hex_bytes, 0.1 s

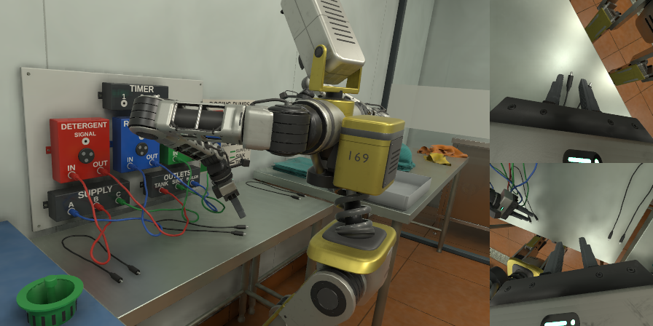R 187 182 1255, -30 93 -21, 16 26 95, 30. L 18 403 998, 49 87 8, 17 0 -99, 31. Base. Camera 460, 2 24 97, 100 -8 0

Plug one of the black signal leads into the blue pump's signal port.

800800800800800800B9E79880F879800800800B8F800800800
